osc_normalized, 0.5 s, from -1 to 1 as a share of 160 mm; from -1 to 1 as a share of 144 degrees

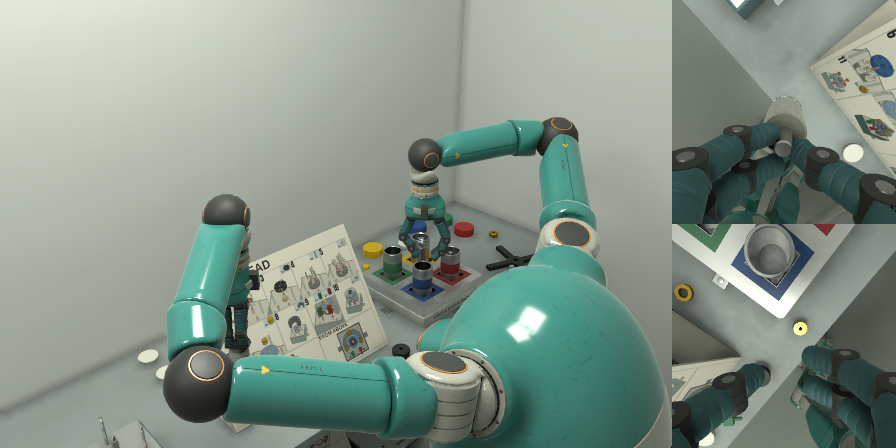R 367 -277 214, -3 -1 -100, -87 -48 3, 25, tips 0 -22 145, 12 20 147, -12 21 146. L 422 249 277, 1 1 -100, 57 -82 0, 3, tips 0 11 145, 12 -11 147, -12 -6 145. Base. Camera -303 870 979, 56 -69 -46, -79 -61 -4

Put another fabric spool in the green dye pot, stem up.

[-0.255, -0.638, 0.030, 0.001, -0.001, -0.052, 0.60, 0.000, 0.000, 0.000, 0.000, 0.000, 0.000, 0.000, 0.000, 0.000, 0.003, -0.006, 0.575, -0.001, 0.000, 0.226, 1.00, 0.000, 0.000, 0.000, 0.000, 0.000, 0.000, 0.000, 0.000, 0.000, 0.000, 0.002, 0.000]
